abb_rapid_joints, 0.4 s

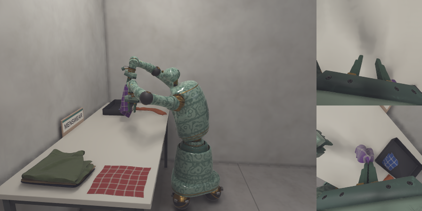R joints 152 -7 -96 51 -106 121 -40, 589 55 1096, 28 2 -96, 81 -55 23, 2. L joints 137 54 -96 114 147 -117 0, 509 239 920, 5 -1 -100, 98 -18 5, 37. Torso joints 119. Base. Camera 18 2002 1436, 15 -96 -25, -99 -15 0
T_ROB_R: MoveAbsJ [152.4,-6.7,-95.8,50.7,-106.2,120.9,-39.9], vmax, fine, tool0;
T_ROB_R: g_MoveTo 1.9;
T_ROB_L: MoveAbsJ [137.4,53.7,-96.3,114.4,147.4,-117.4,0.2], vmax, fine, tool0;
T_ROB_L: g_MoveTo 36.9;
Set_torso [118.5];
Set_base [0.0,0.0,0.0];

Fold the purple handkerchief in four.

T_ROB_R: MoveAbsJ [156.8,-4.4,-95.2,52.7,-105.9,122.2,-40.4], vmax, fine, tool0;
T_ROB_R: g_MoveTo 0.7;
